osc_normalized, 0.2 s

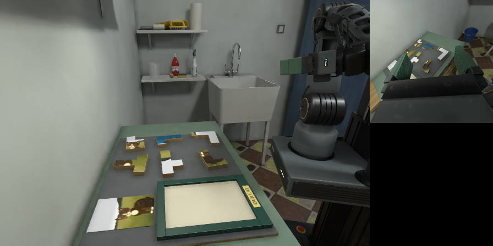R 226 140 341, 87 -45 -19, -47 -88 -6, 94. Camera 398 766 417, 19 -90 -39, -98 -20 -1

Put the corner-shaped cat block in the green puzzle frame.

[0.000, 0.000, 0.000, 0.000, 0.000, 0.000, -0.15]
